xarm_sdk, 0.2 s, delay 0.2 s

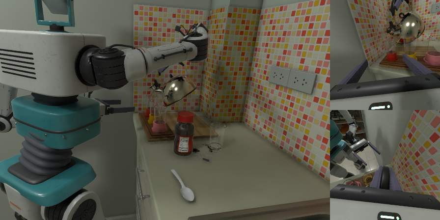R 566 -106 284, -16 67 -73, 97 24 0, 21. L 437 26 98, 92 -36 -13, -36 -93 -1, 128. Base. Camera -403 -654 437, 84 45 -32, 48 -87 5
right.set_servo_cartesian([565.7, -106.5, 283.9, 179.9, -43.3, 103.7])
right.set_gripper_position(139)
left.set_servo_cartesian([436.7, 26.1, 98.0, -177.6, -82.7, -23.8])
left.set_gripper_position(850)
base.move(0.0, 0.0, 0.0)

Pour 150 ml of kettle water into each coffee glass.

right.set_servo_cartesian([564.4, -104.6, 288.3, 180.1, -41.0, 103.6])
right.set_gripper_position(0)
left.set_servo_cartesian([436.0, 26.3, 98.8, -177.6, -82.8, -23.8])
base.move(-0.2, -0.1, 0.0)
